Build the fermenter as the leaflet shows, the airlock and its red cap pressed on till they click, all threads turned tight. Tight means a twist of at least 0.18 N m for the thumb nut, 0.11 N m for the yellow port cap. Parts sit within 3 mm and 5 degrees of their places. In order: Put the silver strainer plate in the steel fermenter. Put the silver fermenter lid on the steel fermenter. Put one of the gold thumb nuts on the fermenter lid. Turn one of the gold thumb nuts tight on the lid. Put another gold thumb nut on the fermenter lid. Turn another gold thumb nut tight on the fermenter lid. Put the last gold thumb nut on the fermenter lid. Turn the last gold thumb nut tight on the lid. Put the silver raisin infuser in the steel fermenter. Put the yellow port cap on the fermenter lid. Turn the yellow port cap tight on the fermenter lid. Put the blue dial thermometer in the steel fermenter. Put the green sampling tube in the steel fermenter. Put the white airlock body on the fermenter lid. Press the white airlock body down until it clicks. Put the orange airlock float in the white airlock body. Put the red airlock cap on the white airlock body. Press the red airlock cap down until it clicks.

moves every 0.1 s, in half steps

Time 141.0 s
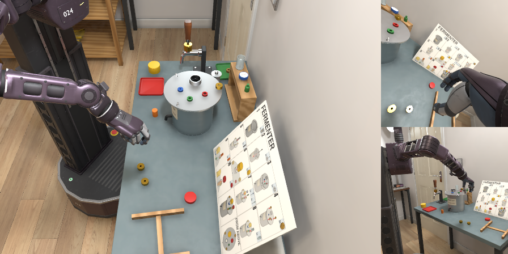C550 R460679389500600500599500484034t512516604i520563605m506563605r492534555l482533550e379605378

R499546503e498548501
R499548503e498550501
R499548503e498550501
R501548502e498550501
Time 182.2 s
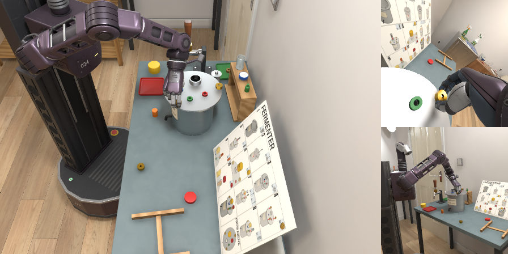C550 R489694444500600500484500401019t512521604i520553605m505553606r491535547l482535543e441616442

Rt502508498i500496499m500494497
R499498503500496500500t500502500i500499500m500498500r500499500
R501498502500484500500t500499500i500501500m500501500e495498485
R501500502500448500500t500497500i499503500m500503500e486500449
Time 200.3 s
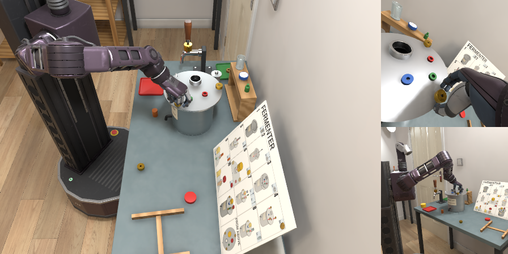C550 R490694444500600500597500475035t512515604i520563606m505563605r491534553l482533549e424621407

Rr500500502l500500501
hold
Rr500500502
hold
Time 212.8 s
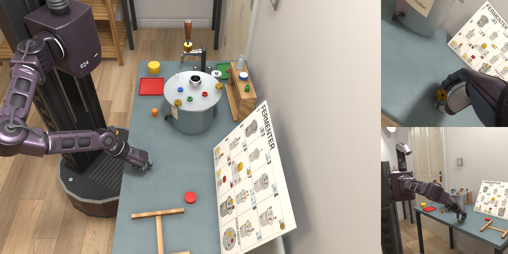C550 R457738405500600500600500502020t513521604i520555605m505553605r492534554l482533548e380662379

Rt501508498i499496499m500495498l501500498
Rt501510498i499495499m500494498r500500498
Rr500500498l500500498
Rt500511498i499495499m500494498r500500498l500500498
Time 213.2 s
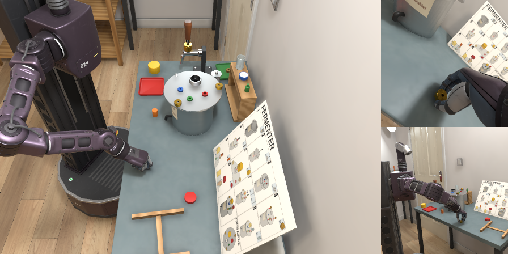C550 R457738405500600500600500502019t513521604i520554605m505553605r492534552l482533546e380662379

R499496503m500494498r500500498
R499480503t500512497r500500498l500501498
R503460505r500500498
R506438517500496500500i500494498m500493497r500501498
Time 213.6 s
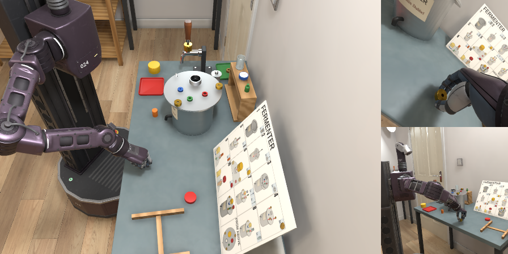C550 R457733406500600500600500502019t513522604i519554605m505553605r492533549l482534544e379660379

R511424532500494500500t501512497l500501499
R516416546500494500500t501513497r500501499
R519414557500494500500t501515496i499494498m499492497r500501499l500501499
R522414563500492500500
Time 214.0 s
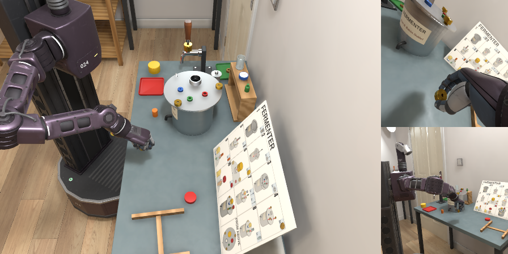C550 R460717415500600500600500506019t513522604i520554605m505552605r492535548l482535543e381653379

R522414563500492500500e537448508
R522412563500492500500m500492497r499501499e538446510
R520412564500492500500e541444516
R519414562500492500500
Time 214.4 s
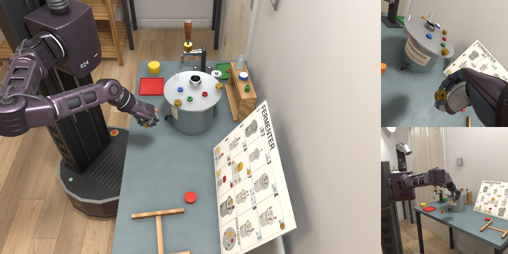C550 R464702426500600500599500511019t513522604i520554605m505552605r491536547l482535543e389643381

R520418559500492500500
R518424556500494500500
R517434549500494500500
R514444542
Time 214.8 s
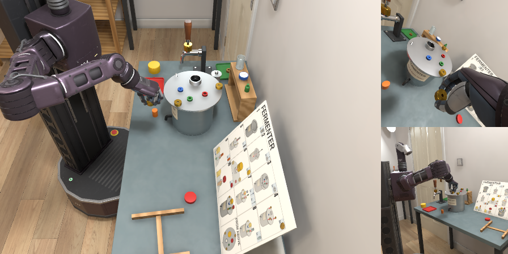C550 R467687436500600500599500516019t513522604i520554605m505552605r491536547l482535543e397634385

R512452534500496500500
R509462527
R506472522500496500500
R503484514
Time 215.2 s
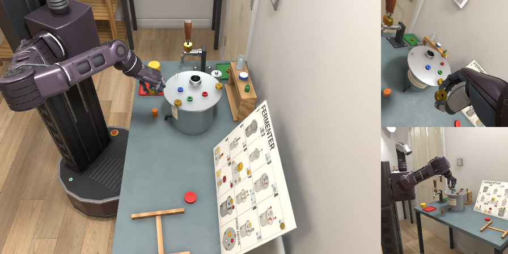C550 R469679442500600500598500518019t513522604i520554605m505552605r491536547l482535543e400629388

hold
hold
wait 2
B500500501
B500499507
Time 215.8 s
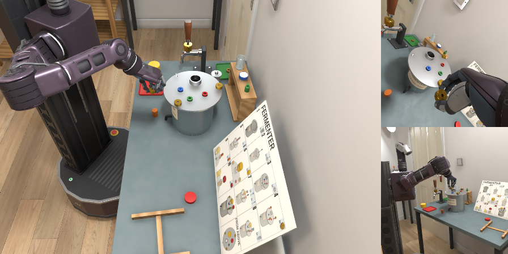C550 R469678443500600500598500519019t513522604i520554605m505552605r491536547l482535543e401628388

B501497520
B502494535
B503492549
B504491560
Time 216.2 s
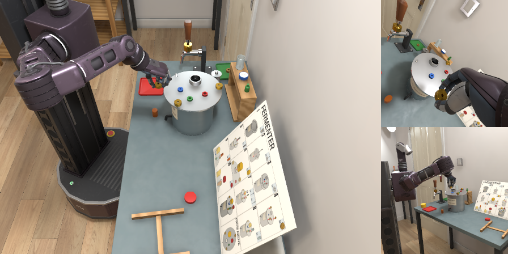C550 R475678450500600500595500530019t513522604i520554605m505552605r491536547l482535543e410628388

B505490568
B505489573
B505489574
B505489573
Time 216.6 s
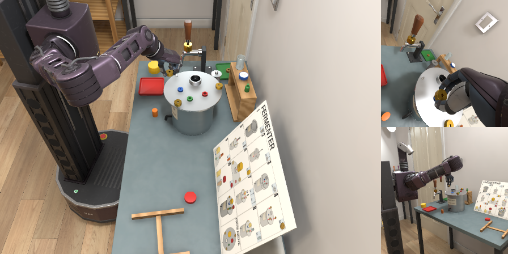C550 R482678465500600500588500547019t513522604i520554605m505552605r491536547l482535543e433628392

B504490568
B503491561
R499498503 B503492550
B502494537
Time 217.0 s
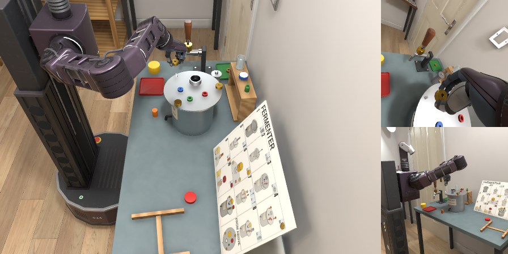C550 R486678479500600500578500563019t513522604i520554605m505552605r491536547l482535543e451628399

B502496524
hold
hold
hold
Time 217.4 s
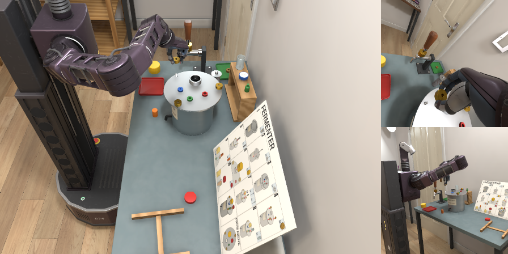C550 R487678483500600500575500566019t513522604i520554605m505552605r491536547l482535543e456628401

hold
hold
R499502503
R498516501
R496532502
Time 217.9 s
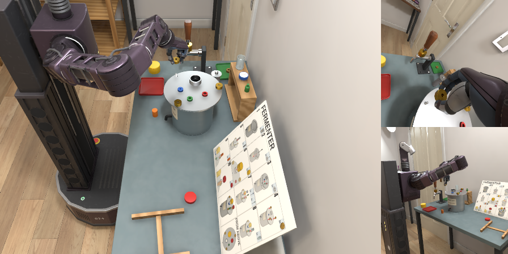C550 R487679483500600500575500566019t513522604i520554605m505552605r491536547l482535543e456629401

R496538502m500491496
R496532502
R498518501
R498508501
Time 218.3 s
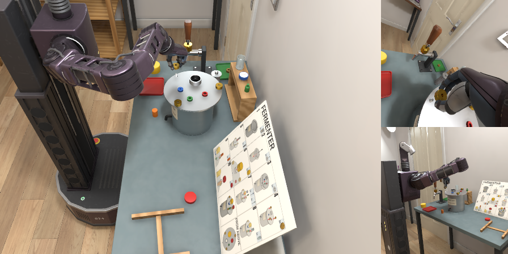C550 R487685483500600500575500566019t513522604i520554605m505552605r491536547l482535543e457632401

hold
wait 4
R499500503
R499504503498500501500
R499508503
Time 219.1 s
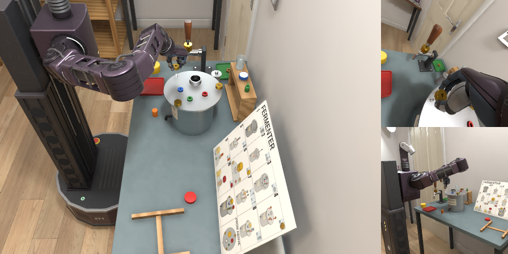C550 R487686483500600500575500566019t513522604i520554605m505552605r491536547l482535543e457633401

R499510503496500500500
R499510503
R498510501
R498510501498500501500
